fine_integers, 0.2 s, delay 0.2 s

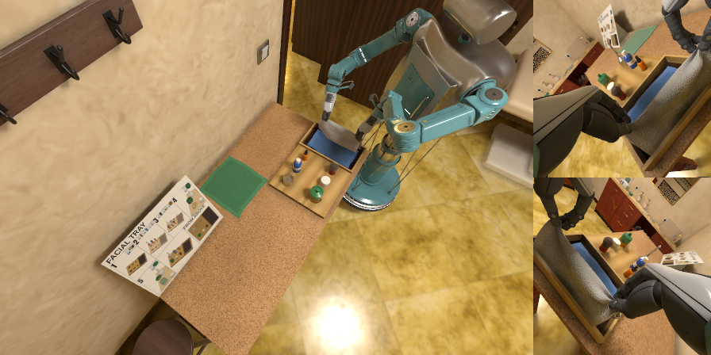R 454 -106 134, -1 0 -100, 60 80 0, 0, tips 22 40 124, 22 57 127, 6 49 123. L 333 52 134, 0 0 -100, -87 -49 0, 0, tips 15 -41 123, 21 -56 126, 4 -52 124. Base. Camera 997 702 1223, -13 -44 -89, -97 26 1
45373,-10643,13416,-9921,-29743,-5,0,2191,4020,12406,2190,5722,12668,627,4863,12297,33308,5235,13434,-27080,15903,96,0,1539,-4139,12327,2136,-5604,12573,433,-5235,12398,0,0,0

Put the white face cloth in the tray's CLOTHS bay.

46752,-9464,12645,-9916,-29761,-16,0,2050,7751,10304,1845,2735,11126,523,4093,11821,34301,6112,12657,-27093,15889,116,0,2025,-7581,10396,1919,-2937,11162,463,-4247,11840,-5,27,-2
